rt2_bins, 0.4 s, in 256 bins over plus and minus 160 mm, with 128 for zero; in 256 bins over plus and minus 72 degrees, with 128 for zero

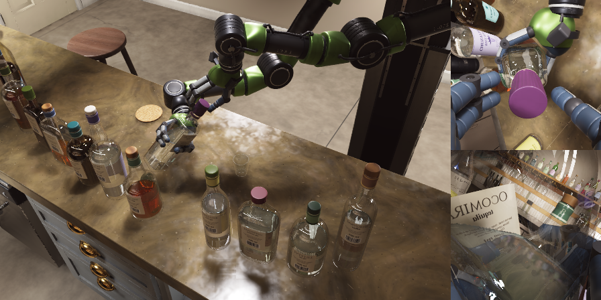R 677 -439 152, 92 37 16, 21 -78 59, 24, tips 0 -20 141, 12 20 142, -12 22 143. L 584 -389 256, 38 -47 -79, -73 37 -57, 52, tips 0 35 145, 12 -34 146, -12 -34 147. Camera 1288 189 959, -58 -42 -70, -55 83 -4

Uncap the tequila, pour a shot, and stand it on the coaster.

0 128 128 128 128 128 128 237 128 128 128 128 128 128 128 128 128 128 128 128 168 103 59 150 128 128 128 128 128 128 128 128 128
